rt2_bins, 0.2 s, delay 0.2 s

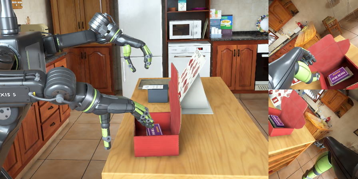R 451 -420 206, 28 13 -95, 83 46 31, 96, tips 15 -12 123, 21 104 125, 4 105 125, -13 105 122, -28 103 103. L 500 -16 298, 23 -5 -97, -97 1 -23, 34, tips 15 -21 125, 21 -70 126, 4 -69 126, -12 -70 122, -28 -71 109. Base. Camera 478 -1135 518, 0 96 -27, 100 -1 -4

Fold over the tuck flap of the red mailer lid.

0 144 151 128 133 109 126 0 128 128 128 128 128 128 128 128 128 128 128 128 128 128 128 151 127 137 127 126 128 201 128 122 129 128 130 129 128 130 128 128 128 128 128 128 128 128 128 128
